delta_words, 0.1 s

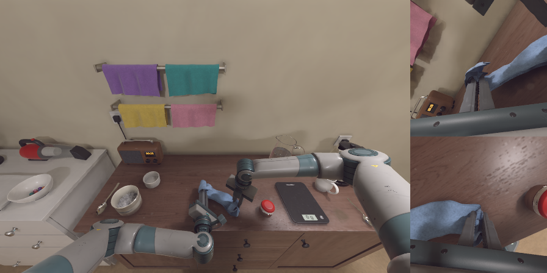R 159 678 369, -1 100 1, 79 1 -61, 15. L -9 624 417, -1 20 98, 65 74 -14, 4. Base. Head 0 35. Camera 802, 0 58 82, 100 0 0

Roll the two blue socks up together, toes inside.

R right 1 down 3 tipaway 0 close 1 L right 3 away 1 cw 2 tipleft 11 open 1 B500500500 E499500
